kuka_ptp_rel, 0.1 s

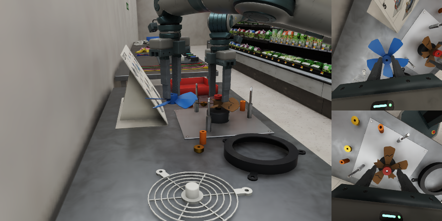R joints 107 17 -102 99 -75 81 40, 571 -12 919, 0 0 -100, -63 78 0, 76. L joints 111 28 -106 79 -71 88 22, 694 182 975, 0 0 -100, -45 -89 0, 33. Torso joints 593. Camera 469 959 1189, 29 -90 -32, -96 -29 -3

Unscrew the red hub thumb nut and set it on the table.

R: PTP_REL {A1 1.14, A2 -0.23, A3 -1.56, A4 0.24, A5 0.60, A6 -1.50, A7 12.16}
L: GRIP(22.5)
